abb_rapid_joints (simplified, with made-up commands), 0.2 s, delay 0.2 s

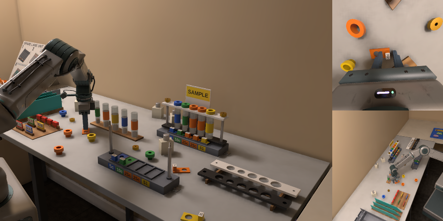R joints -23 61 32 68 -32 60 -96, 555 419 22, -1 1 -100, 45 90 0, 29. Torso joints 541. Base. Camera -10 -868 582, 59 74 -33, 78 -62 2
MoveAbsJ [-23.4,60.6,32.3,67.5,-31.6,60.3,-96.0], v10, fine, tool0;
g_MoveTo 29.0;
Set_torso [541.1];
Set_base [0.0,0.0,0.0];

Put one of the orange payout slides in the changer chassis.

MoveAbsJ [-23.4,60.6,32.4,67.5,-31.6,60.4,-96.0], v10, fine, tool0;
g_MoveTo 7.0;
